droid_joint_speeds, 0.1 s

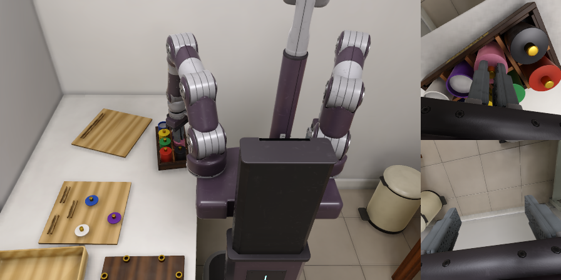R joints 19 8 43 116 0 13 -19, 309 -274 113, 0 0 -100, 0 100 0, 94. L joints 20 27 32 103 -1 18 34, 381 306 86, -1 0 -100, -81 59 1, 12. Torso joints 721. Base. Camera -732 190 1072, 74 -1 -67, -1 -100 1

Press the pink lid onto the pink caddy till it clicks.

[0.00, 0.00, 0.00, 0.00, 0.00, 0.00, 0.00, 0.00, 0.00, 0.00, 0.00, 0.00, 0.00, 0.00, 0.00, 0.69, 0.000, 0.000, 0.000, 0.00]
